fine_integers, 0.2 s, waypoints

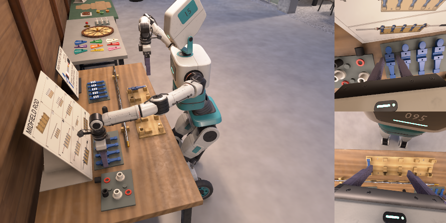R 303 -36 265, 0 0 -100, 0 100 0, 128. L 580 495 25, 0 0 -100, 12 -99 0, 44. Base. Camera 382 1447 994, -11 -80 -59, -99 15 -2
30295,-3588,26513,0,-31413,-9,12800,57960,49493,2506,31341,1887,-10,4431,0,0,0

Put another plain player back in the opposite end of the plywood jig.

30284,-3557,26468,0,-31412,-9,12800,57948,49508,2546,31400,1978,-9,431,-57,-1,-2
